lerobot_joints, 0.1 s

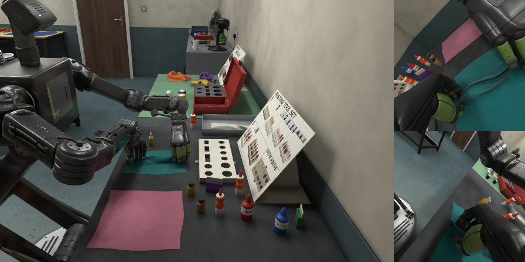R joints 78 36 -98 117 83 -44 -14, 338 1 15, 1 1 -100, -6 100 1, 19, tips 16 36 121, 21 71 125, 4 70 124, -12 68 122, -28 70 110. L joints 55 21 -52 80 78 -75 -45, 513 27 15, 3 -1 -100, -6 100 -2, 13, tips 16 -39 121, 21 -69 125, 4 -65 124, -12 -65 122, -28 -67 110. Torso joints 358. Base. Camera 584 -949 620, 1 90 -44, 100 0 2
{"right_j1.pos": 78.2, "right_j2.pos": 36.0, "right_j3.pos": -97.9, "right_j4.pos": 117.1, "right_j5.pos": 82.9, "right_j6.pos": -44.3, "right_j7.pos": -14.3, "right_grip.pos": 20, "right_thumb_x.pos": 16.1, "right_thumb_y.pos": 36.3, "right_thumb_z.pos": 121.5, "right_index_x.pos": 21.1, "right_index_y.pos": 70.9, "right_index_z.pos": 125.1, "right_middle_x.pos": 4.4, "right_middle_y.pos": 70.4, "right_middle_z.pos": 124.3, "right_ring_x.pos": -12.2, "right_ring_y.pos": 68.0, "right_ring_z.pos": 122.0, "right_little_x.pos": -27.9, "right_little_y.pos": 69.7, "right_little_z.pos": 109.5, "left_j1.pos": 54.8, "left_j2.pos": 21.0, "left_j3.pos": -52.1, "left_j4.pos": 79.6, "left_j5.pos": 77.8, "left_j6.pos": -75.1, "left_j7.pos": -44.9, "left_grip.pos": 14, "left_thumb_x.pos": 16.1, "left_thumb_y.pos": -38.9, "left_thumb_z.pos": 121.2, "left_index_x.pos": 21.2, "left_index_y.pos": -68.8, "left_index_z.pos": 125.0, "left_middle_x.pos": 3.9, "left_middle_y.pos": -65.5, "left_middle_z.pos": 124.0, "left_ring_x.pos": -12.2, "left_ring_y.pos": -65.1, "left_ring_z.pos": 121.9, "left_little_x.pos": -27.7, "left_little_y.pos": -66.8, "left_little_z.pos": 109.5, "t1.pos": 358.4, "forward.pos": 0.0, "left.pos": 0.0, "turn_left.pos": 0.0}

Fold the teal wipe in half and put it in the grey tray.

{"right_j1.pos": 78.1, "right_j2.pos": 36.2, "right_j3.pos": -98.2, "right_j4.pos": 117.0, "right_j5.pos": 83.0, "right_j6.pos": -44.6, "right_j7.pos": -14.7, "right_grip.pos": 14, "right_thumb_x.pos": 16.1, "right_thumb_y.pos": 38.3, "right_thumb_z.pos": 121.5, "right_index_x.pos": 21.1, "right_index_y.pos": 64.0, "right_index_z.pos": 124.2, "right_middle_x.pos": 4.4, "right_middle_y.pos": 68.3, "right_middle_z.pos": 124.2, "right_ring_x.pos": -12.2, "right_ring_y.pos": 66.6, "right_ring_z.pos": 122.0, "right_little_x.pos": -27.9, "right_little_y.pos": 67.7, "right_little_z.pos": 109.5, "left_j1.pos": 54.6, "left_j2.pos": 21.2, "left_j3.pos": -52.2, "left_j4.pos": 79.4, "left_j5.pos": 77.6, "left_j6.pos": -75.2, "left_j7.pos": -45.0, "left_grip.pos": 9, "left_thumb_x.pos": 16.2, "left_thumb_y.pos": -40.7, "left_thumb_z.pos": 120.7, "left_index_x.pos": 21.2, "left_index_y.pos": -62.8, "left_index_z.pos": 124.0, "left_middle_x.pos": 3.9, "left_middle_y.pos": -64.9, "left_middle_z.pos": 124.0, "left_ring_x.pos": -12.2, "left_ring_y.pos": -63.1, "left_ring_z.pos": 121.9, "left_little_x.pos": -27.7, "left_little_y.pos": -64.8, "left_little_z.pos": 109.5, "t1.pos": 358.2, "forward.pos": 0.0, "left.pos": 0.0, "turn_left.pos": 0.0}
